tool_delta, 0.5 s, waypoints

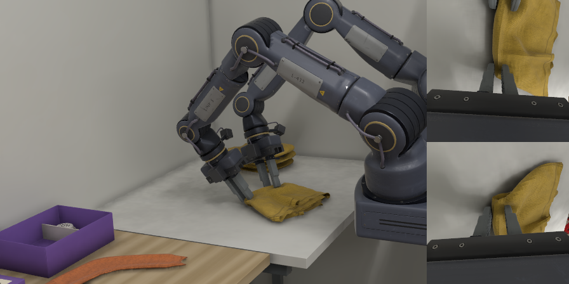R 126 556 1801, 22 90 -38, 67 -42 -61, 22. L 52 556 1718, 54 84 2, 68 -42 -60, 12. Base. Camera 1362, -1 23 97, 100 5 0

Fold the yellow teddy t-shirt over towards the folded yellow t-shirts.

R498499487501499500503 L503499486501501501511
